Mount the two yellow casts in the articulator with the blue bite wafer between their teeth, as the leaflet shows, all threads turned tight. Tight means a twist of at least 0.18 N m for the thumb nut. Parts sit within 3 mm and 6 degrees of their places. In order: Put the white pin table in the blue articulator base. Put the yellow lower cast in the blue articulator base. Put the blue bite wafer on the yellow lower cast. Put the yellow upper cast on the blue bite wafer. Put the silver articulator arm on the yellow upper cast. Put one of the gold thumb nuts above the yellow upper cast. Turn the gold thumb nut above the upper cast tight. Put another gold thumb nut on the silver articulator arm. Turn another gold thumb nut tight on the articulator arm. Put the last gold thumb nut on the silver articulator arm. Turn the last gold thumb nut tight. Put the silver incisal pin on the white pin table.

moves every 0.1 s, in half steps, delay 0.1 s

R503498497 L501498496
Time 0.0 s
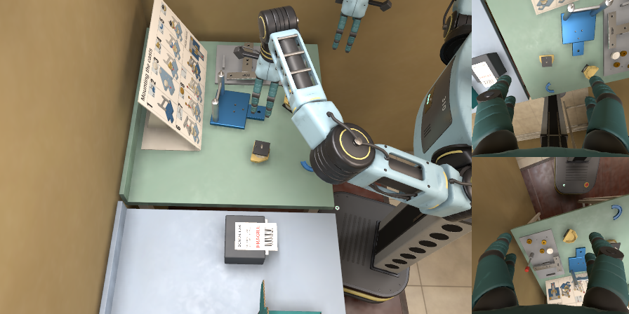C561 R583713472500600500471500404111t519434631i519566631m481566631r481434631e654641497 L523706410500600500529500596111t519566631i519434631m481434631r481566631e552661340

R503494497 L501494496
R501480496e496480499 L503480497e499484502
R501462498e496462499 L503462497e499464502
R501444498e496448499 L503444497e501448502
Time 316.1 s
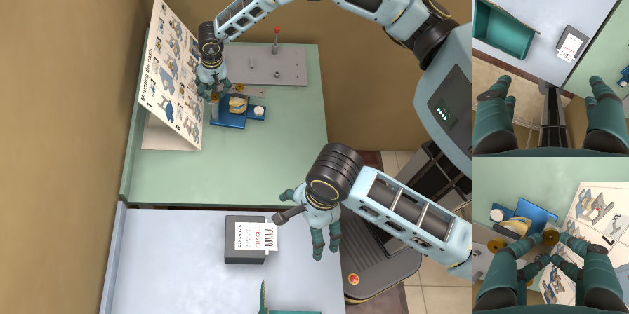C561 R486748441500600500405500468022t518481631i519520631m481508627r481493628e547645444 L538688317500600500456500590111t519566631i519434631m481434631r481566631e608643284

R501498498499480502500t500494500i500506500m500511502r500488502
R501498498500482500500t500496500i500503500m500512503r500487503
Ri500501500m500510503r500488503
Rm500507502r500492502
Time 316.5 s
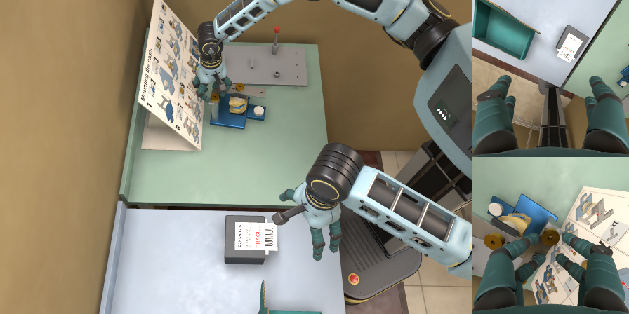C561 R486748441500600500410500457032t518476631i519525631m481519630r481481630e547646445 L539688317500600500456500590111t519566631i519434631m481434631r481566631e607643284

Ri500499500
Rm500503501
hold
Rr500499500
hold
Rt500505500i500495500m500495500r500504500
R504496499500502500500t500510500
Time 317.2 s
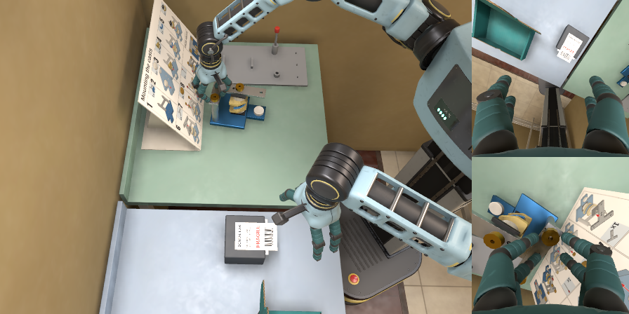C561 R486748441500600500410500457030t518476631i519523631m481523631r481477631e547646445 L539688317500600500456500590111t519566631i519434631m481434631r481566631e607643284

R504496499500506500500t500504500i500495500m500495500
R506496500500516500500t500504500i500495500m500495500r500504500
R508498500501524502500t500499500i500500499m500495500r500504500
R508498500502522501500t500499500
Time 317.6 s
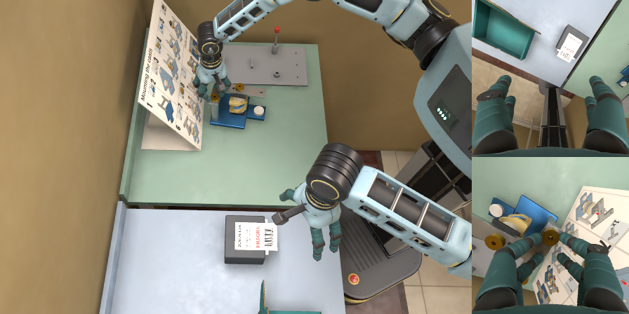C561 R486748441500600500407500462022t518481631i519520632m481518631r481482631e547645445 L539688317500600500456500590111t519566631i519434631m481434631r481566631e607643284

R506498500500514500500t500503499i500495498m500497499r500502499
Rt500507498i500487497m500492497r500508498
Rt500511496i500482494m500487494r500513495
Rt500511496i500482494m500487494r500513495
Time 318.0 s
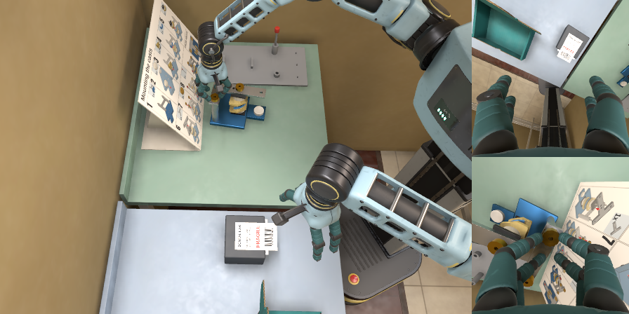C561 R486748441500600500405500470020t518482631i519519631m481510629r481489629e547645444 L538688317500600500456500590111t519566631i519434631m481434631r481566631e607643284

Rt500512496i500482494
Rm500495498
hold
Rt500511496i500482493
Rt500508497i500486495m500496498r500504498
R502496501500498500500t500503499i500495498m500499499r500501499
R502496501500496500500t500499500i500501500m500501500r500499500
R502496499502488501500t500497500i500503500m500503500r500497500
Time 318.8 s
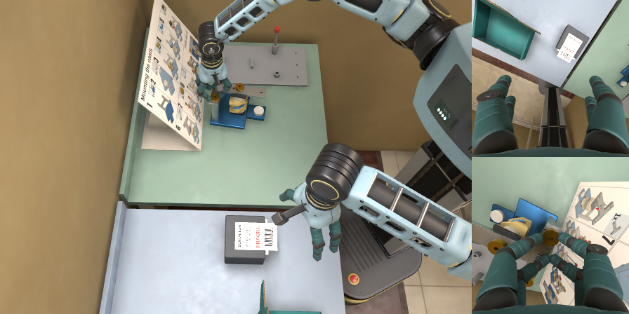C561 R486748441500600500405500470020t518482631i519519631m481506627r481493627e547645444 L539688317500600500456500590111t519566631i519434631m481434631r481566631e607643284

R501498498502484501500t500495500i500505500m500505500r500495500
R501498498500480500500t500494500i500506500m500512502r500489502
R501498498500482500500t500496500i500503500m500513503r500488503
R502498499500488500500t500499500i500501500m500512503r500490503
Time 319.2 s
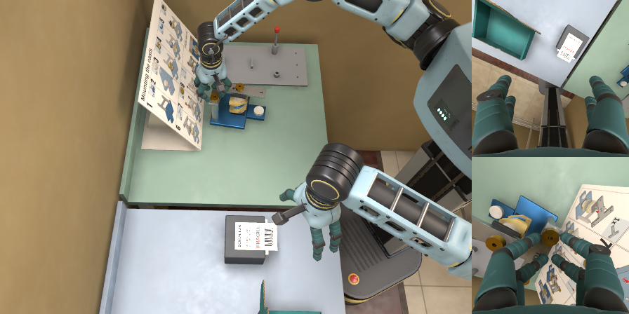C561 R486748441500600500408500461031t518477631i519524631m481513628r481486628e547645444 L539688317500600500456500590111t519566631i519434631m481434631r481566631e607643284

Ri500499500r500493502
Rm500505501
Rm500503501
hold
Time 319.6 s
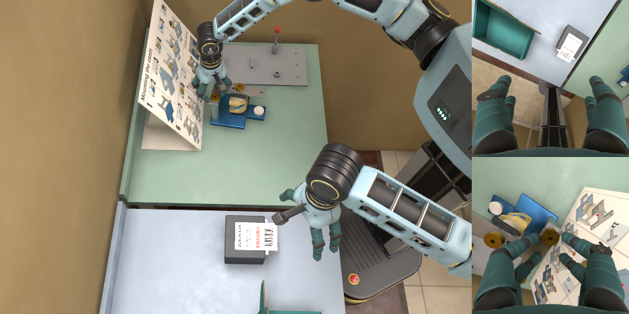C561 R486748441500600500410500457031t518476631i519524631m481523631r481477631e547646444 L539688317500600500456500590111t519566631i519434631m481434631r481566631e607643284

hold
R504498499500502500500t500504500i500495500m500496500r500504500
R504498499499506502500e500506508
R506498500499516502500t500504500i500495500m500495500r500504500e501502504
R508498502500524500500t500504500i500495500m500496500r500504500
R508498502500522500500t500504500i500499499m500496500r500504500
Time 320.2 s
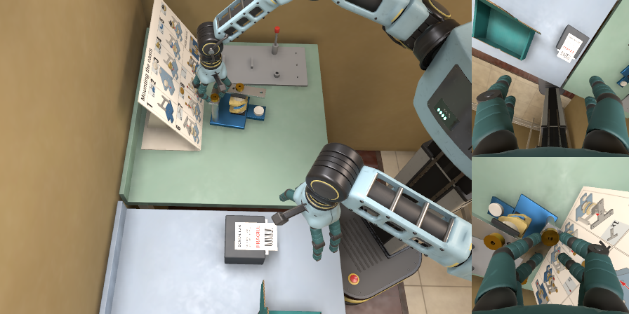C561 R486748441500600500408500460024t518480631i519520631m481520631r481480631e547645445 L538688317500600500456500590111t519566631i519434631m481434631r481566631e607643284

R506496500500514500500t500499500i500498499m500498500r500502500
Rt500503499i500492497m500495498r500505498
Rt500507497i500485495m500490496r500510496
Rt500510496i500481493m500486494r500514494
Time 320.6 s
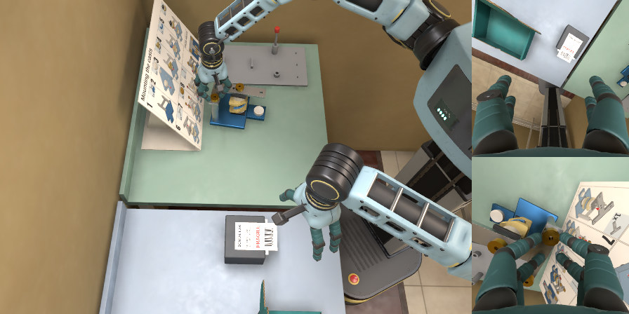C561 R486748441500600500405500470023t518481631i519520631m481516631r481484631e547645445 L539688317500600500456500590111t519566631i519434631m481434631r481566631e607643284

Ri500483494
Rt500510497i500482494r500507497
Rm500496499r500504499
hold
Rt500507498i500486495m500497499r500503499
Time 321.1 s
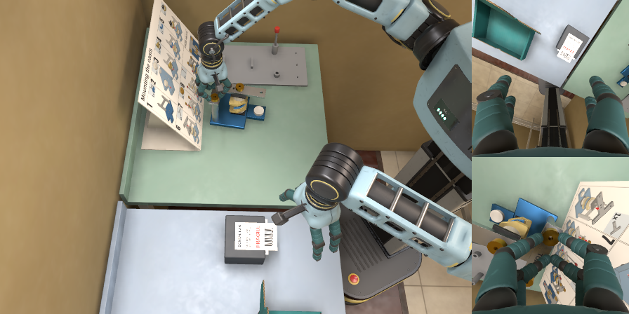C561 R486748441500600500405500470019t518483630i519518631m481507627r481494627e547645445 L538688317500600500456500590111t519566631i519434631m481434631r481566631e608643284

R504498499500498500500t500502499i500495498m500499499r500501499
R502498499500496500500t500499500i500501500m500501500r500499500
R502498499500490500500t500497500i500503500m500503500r500497500
R501496498500484500500t500495500i500505500m500505500r500495500
R501498498500480500500
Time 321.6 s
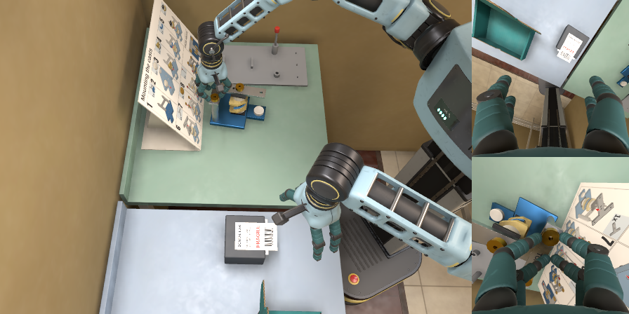C561 R486748441500600500406500467024t518480631i519521631m481508627r481492627e547645445 L539688317500600500456500590111t519566631i519434631m481434631r481566631e608643284

R501498498500480500500t500499500i500502500m500506501r500494501
R502498499500486500500t500499500m500508502r500491502
Rm500509503r500490503
Rm500509503r500491503
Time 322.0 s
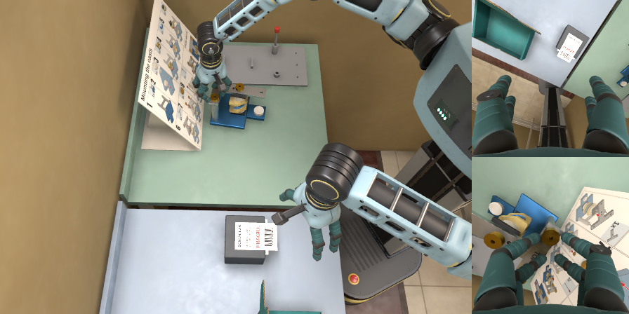C561 R486748441500600500410500457030t518477631i519524631m481515628r481485628e547646445 L538688317500600500456500590111t519566631i519434631m481434631r481566631e607643284

Rr500494502
Rm500504501
R502498499r500498501
hold
Rt500504501i500494500m500496501r500504501
R504498499500502500500r500505500
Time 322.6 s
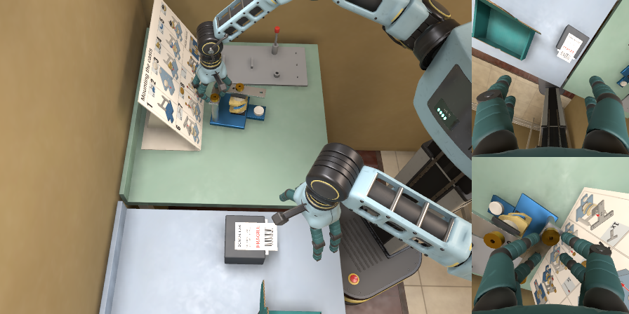C561 R486748441500600500410500457030t518477631i519524631m481523631r481477631e547646445 L539688317500600500456500590111t519566631i519434631m481434631r481566631e607643284

R504498499500506500500i500494500r500505500
R506498500500516500500t500506500i500499500m500495500r500506500
R508498500502524501500t500503499i500495499m500496499r500504499
R508498500502520501500t500507497i500489496m500491496r500509496
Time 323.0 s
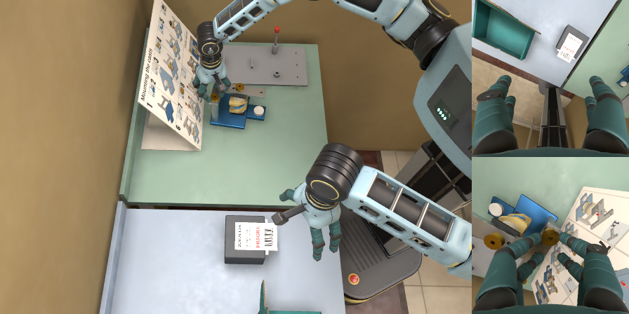C561 R486748441500600500408500462022t518481632i519520632m481518631r481483631e547646445 L539688317500600500456500590111t519566631i519434631m481434631r481566631e607643284

Rt500509496i500482493m500486494r500513494
Rt500510496i500481492m500487494r500513494
Rt500510496m500490496
Rm500495498r500505498
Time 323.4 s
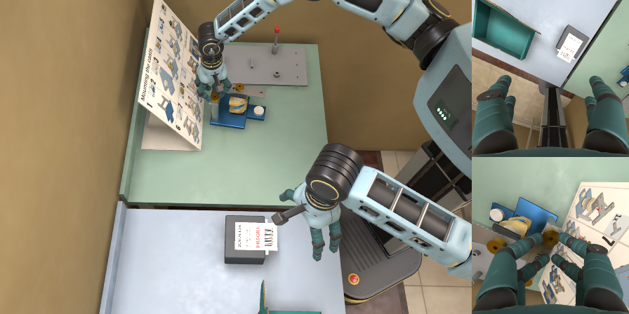C561 R486749441500600501405500468019t518483631i519519631m481507627r481493627e547645444 L538688317500600500456500590111t519566631i519434631m481434631r481566631e607643284

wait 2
R502496499499498502500t500505498i500491497m500498499r500502499
R502496499499496502500t500500501i500501500m500500499r500500499
R502496499500490500500t500498500i500502500m500502500r500498500
R501496498500484500500t500496500i500504500m500504500r500496500
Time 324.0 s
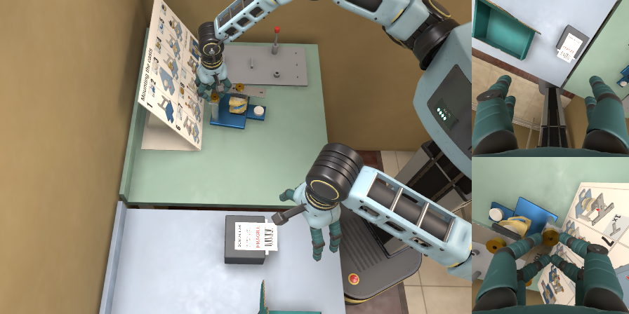C561 R486748441499600500406500467022t518481631i519520631m481507627r481493627e547645445 L539688317500600500456500590111t519566631i519434631m481434631r481566631e608643284

R501498498500480500500t500496500i500504500m500505501r500495501
R501498498500480500500
Ri500501500m500509502r500491502
Rt500499500m500510503r500490503
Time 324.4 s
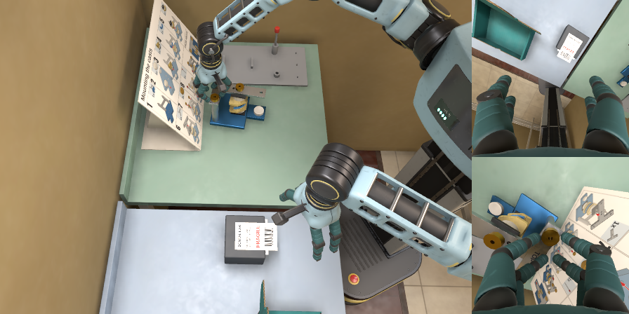C561 R486748441500600500410500457029t518478631i519524631m481512627r481489627e547646445 L538688317500600500456500590111t519566631i519434631m481434631r481566631e607643284

Rm500510503r500490503
Rm500507502r500493502
hold
Rt500499500m500503501r500497501
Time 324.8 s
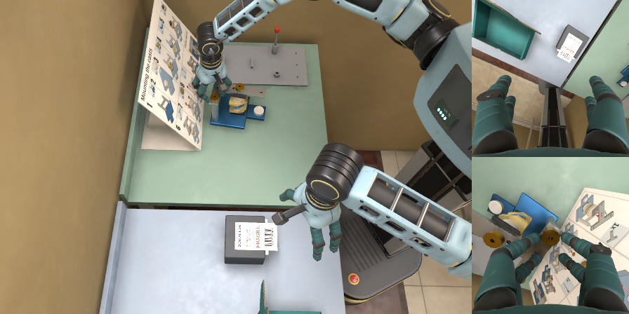C561 R486748441500600500410500456030t518477631i519524631m481523631r481477631e547646445 L539688317500600500456500590111t519566631i519434631m481434631r481566631e607643284

hold
Rt500505500i500495500m500496501r500503501
R504496499500502500500t500505500
R504496499500506500500i500495500m500495500r500505500
R506496500500516500500t500505500i500499500m500494500r500505500
R506498500500524500500t501500500r500505500
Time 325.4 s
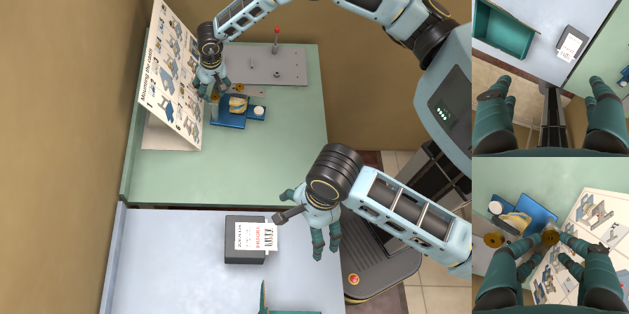C561 R486748441500600500410500457024t518480631i519521631m481519631r481480631e547646445 L538688317500600500456500590111t519566631i519434631m481434631r481566631e607643284

R506498500500522500500t500504499i500493498m500494498r500505498
R504498499499514502500t500507497i500486495m500490496r500510496
Rt500511496i500482493m500486494r500514494
Rm500489495r500511495
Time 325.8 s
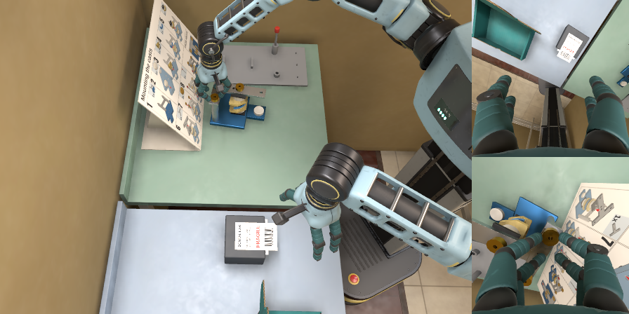C561 R486748441500600500405500468021t518482631i519519631m481513630r481486630e547645444 L539688317500600500456500590111t519566631i519434631m481434631r481566631e607643284

Rt500511497i500482494m500492497r500508497
R504496499500500500500t500511496i500483494
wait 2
R502496499500498500500t500508497i500487495m500496498r500504498
R502496499500496500500t500503499i500495498m500499499r500501499
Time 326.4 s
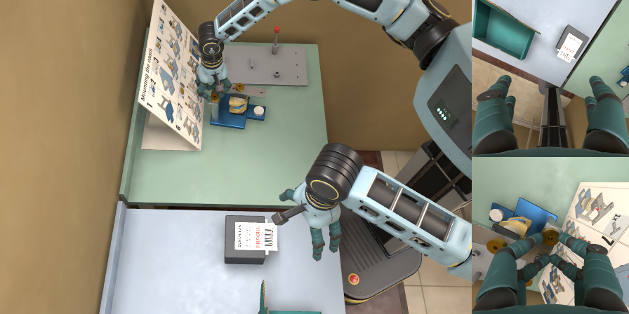C561 R486748441500600500405500468019t518483631i519518631m481506627r481493627e547645445 L538688317500600500456500590111t519566631i519434631m481434631r481566631e607643284

R502496499500490500500t500499500i500501500m500501500r500499500
R501496498500484500500t500497500i500503500m500503500r500497500
R501498498500480500500t500495500i500505500m500505500r500495500
R501498498500480500500t500494500i500506500m500512502r500489502
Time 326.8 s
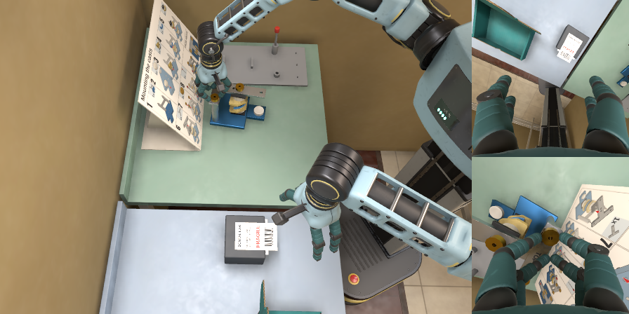C561 R486748441500600500407500462024t518480631i519521631m481508628r481491627e547645445 L539688317500600500456500590111t519566631i519434631m481434631r481566631e608643284

Ri500503500m500513503r500488503
Rt500499500m500512503r500489503
Ri500499500
Rr500496501
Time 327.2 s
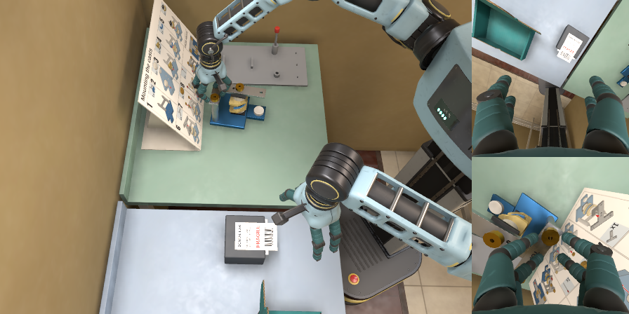C561 R486748441500600500410500456032t518476631i519525631m481521630r481479630e547646445 L539688317500600500456500590111t519566631i519434631m481434631r481566631e607643284

Rm500502501
Rr500498501
Rm500501500
Rt500505500i500495500m500495500r500504500
R504498499500502500500t500509500r500505500
R504498499500506500500t500504500i500495500m500495500r500505500
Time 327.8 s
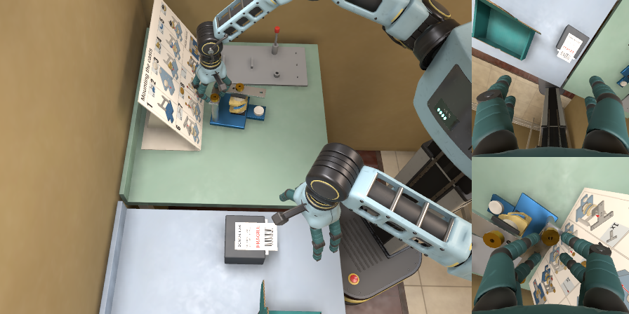C561 R486748441500600500410500456027t518478631i519522631m481522631r481478631e547646445 L539688317500600500456500590111t519566631i519434631m481434631r481566631e607643284

R506498500500516500500t500502500i500495500m500495500r500505500
R506496500500524500500i500499500m500498500r500503500
R506498500500522500500t500505499i500493498m500494498r500506498
R506498500500514500500t500509497i500487495m500489496r500511496
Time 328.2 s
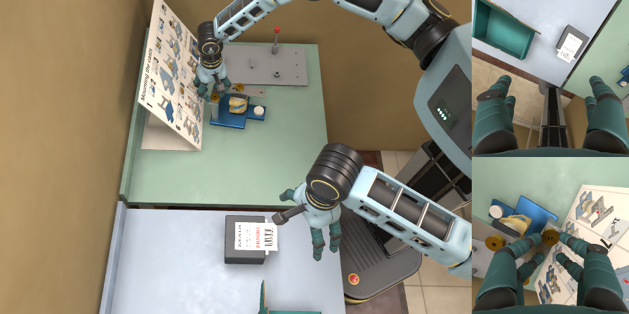C561 R486748441500600500406500465023t518481631i519520632m481517631r481483631e547646445 L539688317500600500456500590111t519566631i519434631m481434631r481566631e607643284

Rt500512496i500483493m500485494r500514494
hold
Rt500512496i500483494r500507497
hold
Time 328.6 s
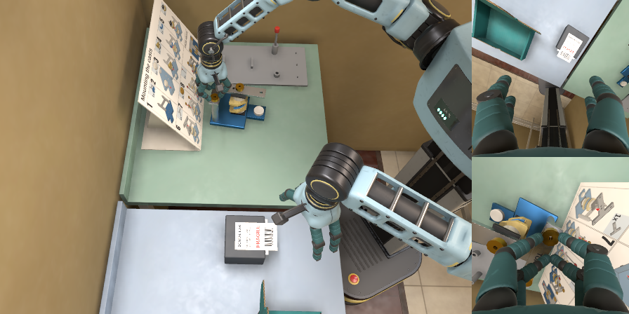C561 R486748441500600500405500468019t518483631i519519631m481506627r481493627e547645444 L538688317500600500456500590111t519566631i519434631m481434631r481566631e607643284

hold
Rt500506498i500491497m500498499r500502499
R502496499500496500500t500499500i500499500m500499500r500499500
R501496498500490500500t500497500i500502500m500502500r500498500
R501496498500484500500t500496500i500504500m500504500r500496500
R501498498499480502500t500494500i500506500m500511502r500491502
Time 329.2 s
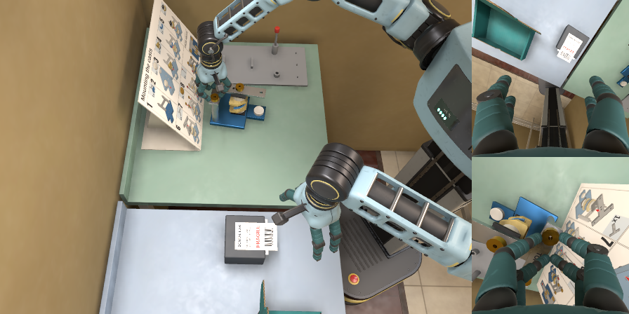C561 R486748441500600500407500464024t518480631i519521631m481508627r481491627e547645445 L538688317500600500456500590111t519566631i519434631m481434631r481566631e607643284

R501498498499480502500i500504500m500513503r500488503
Rt500498500i500502500m500512503r500489503
R502498499502492501500m500509502r500492502
Rr500495501
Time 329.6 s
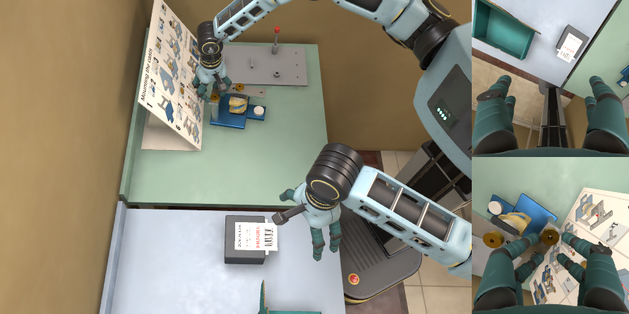C561 R486748441500600500410500456032t518476631i519524631m481520630r481480630e547646445 L539688317500600500456500590111t519566631i519434631m481434631r481566631e607643284

hold
Rr500498501
hold
Rm500501500
R504498499500502500500t500504500i500494500m500496500r500505500
R504496499500504500500
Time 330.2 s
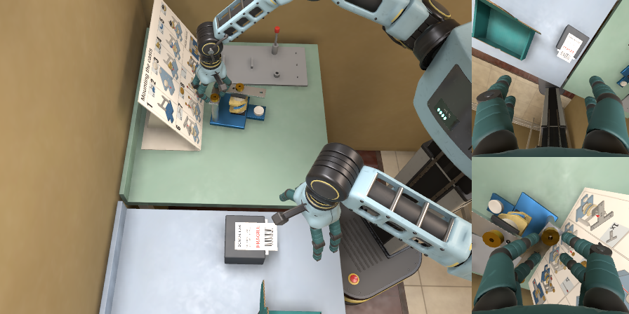C561 R486748441500600500411500455030t518477631i519524631m481523631r481477631e547646445 L539688317500600500456500590111t519566631i519434631m481434631r481566631e607643284

R504496499500508500500t500504501r500506500
R506496500500516500500t500504501i500494500m500496501r500505500
R508498500500524500500t500505500i500499499m500496500r500504500
R508498500500522500500t500500499m500496500
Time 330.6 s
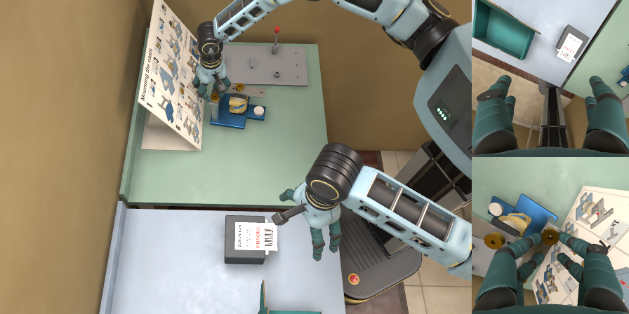C561 R486748441500600500407500463022t518481632i519520632m481518631r481484631e547645444 L538688317500600500456500590111t519566631i519434631m481434631r481566631e607643284

R506498500500516500500t501505498i500492497m500496498r500505498
Rt501508497i500485495m500491496r500511496
Rt500512496i500480493m500486494r500515493
Rm500489495
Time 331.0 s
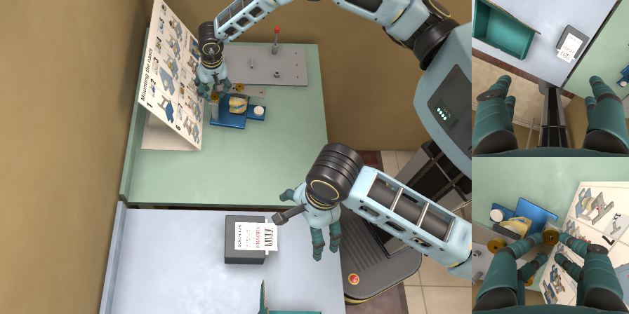C561 R486748441500600500405500469020t519482631i519518631m481510628r481492628e547645444 L538688317500600500456500590111t519566631i519434631m481434631r481566631e607643284

hold
Rm500495498r500505498
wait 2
R504496499500498500500t500506498i500491497m500498499r500502499
R502496499500496500500t500501500i500501500m500500499r500500499
R502496499500488500500t500498500i500502500m500502500r500498500
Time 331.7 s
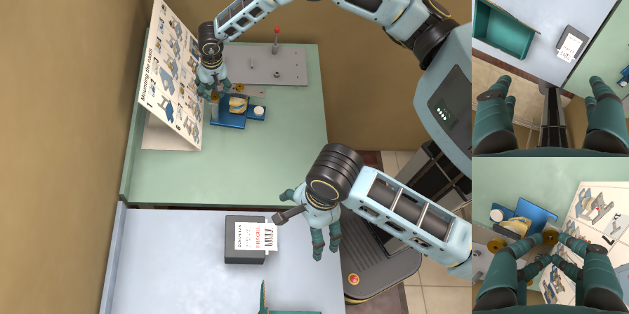C561 R486748441500600500405500469020t518482631i519519631m481508627r481495627e547645444 L538688317500600500456500590111t519566631i519434631m481434631r481566631e608643284

R501498498499484502500t500496500i500504500m500504500r500496500
R501498498499480502500t500494500i500505500m500509502r500489502
R501498498500482500500t500494500i500505500m500511503r500487503
R502498499500488500500t500498500i500502500m500511503r500488503
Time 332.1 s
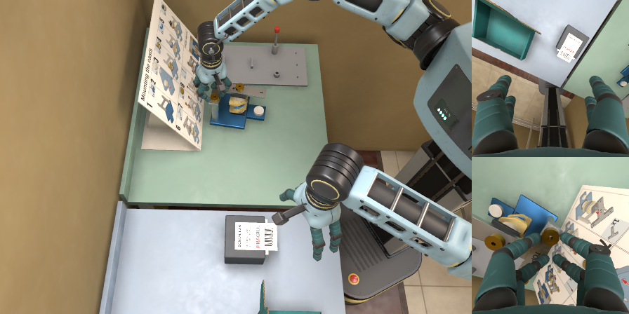C561 R486748441500600500408500460029t518477631i519523631m481513628r481488628e547645445 L539688317500600500456500590111t519566631i519434631m481434631r481566631e607643284

Rm500508502r500491502
R504498499500498500500i500499500
Rm500503501r500496501
hold
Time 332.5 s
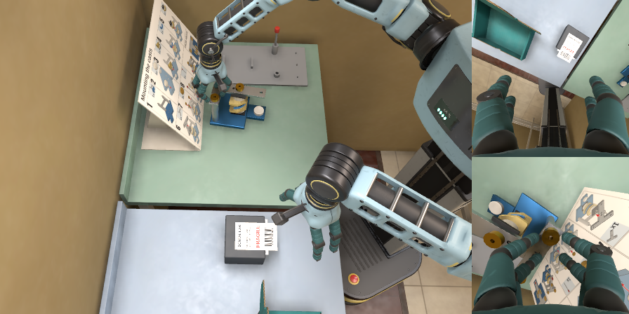C561 R486748441500600500410500456031t518476631i519524631m481523631r481477631e547646445 L539688317500600500456500590111t519566631i519434631m481434631r481566631e607643284

hold
R502498499500502500500t500505500i500495500m500496500r500504500
R504498499500506500500
R506498500500516500500t500505500i500495500m500495500
R508498500500524500500t500505500i500495500m500496500r500504500
R506498500500522500500t501500500i500499500m500496501r500504501
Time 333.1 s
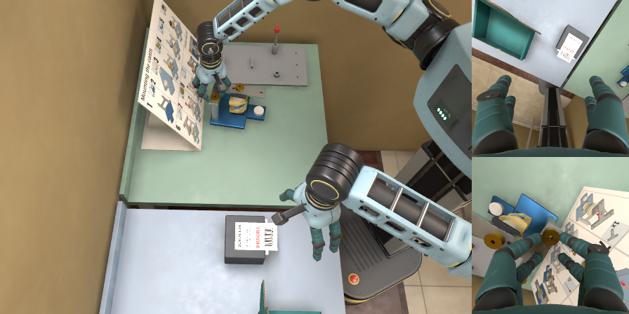C561 R486748441500600500409500460023t518481631i519521631m481519631r481480631e547646445 L538688317500600500456500590111t519566631i519434631m481434631r481566631e607643284

R506498500500516500500
Rt500503499i500495498m500498499r500502499
Rt500508498i500489496m500493497r500507497
Rt500512496i500483494m500487494r500512494
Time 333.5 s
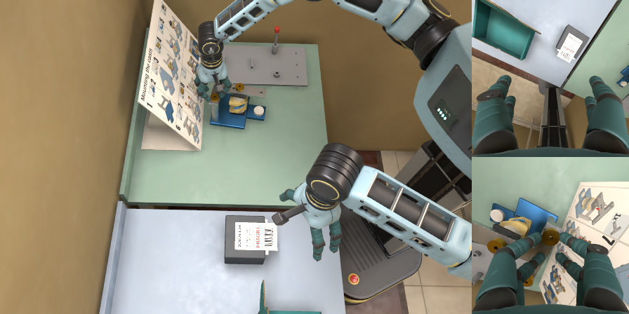C561 R486748441500600500405500470022t519481631i519520631m481516631r481484631e547645444 L539688317500600500456500590111t519566631i519434631m481434631r481566631e607643284

Ri500482493m500487494r500513494
Rt500512496i500481493m500490496r500510496
R502496499r500505498
hold
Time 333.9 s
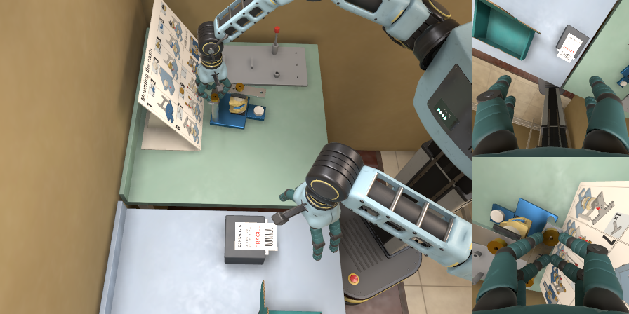C561 R486748441500600500405500470019t519483631i519519631m481506627r481493627e547645444 L539688317500600500456500590111t519566631i519434631m481434631r481566631e607643284

Rt500509497i500486495m500497499r500503499
R502496499499498502500t500503499i500495499m500499500r500501500
R502496499499494502500t500499500i500501500m500501500r500499500
R501496498500488500500t500497500i500503500m500503500r500497500
R501498498500484500500t500495500i500505500m500505500r500495500
R501498498500482500500t500494500i500506500m500512502r500489502
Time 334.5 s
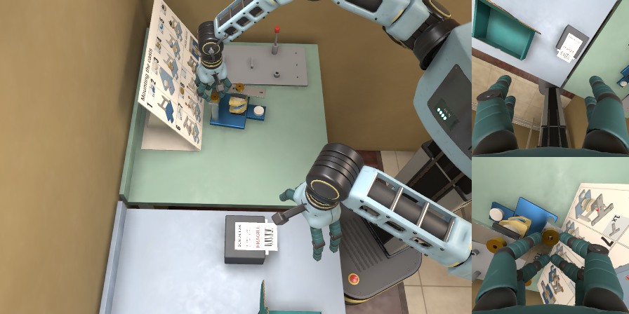C561 R486748441500600500406500466024t519480631i519521631m481508627r481491627e547645444 L539688317500600500456500590111t519566631i519434631m481434631r481566631e607643284

R502498499500482500500i500503500m500513503r500488503
R502498499t500498500m500511503r500489503
Rm500507502
Rt500501500i500499500m500504501r500496501
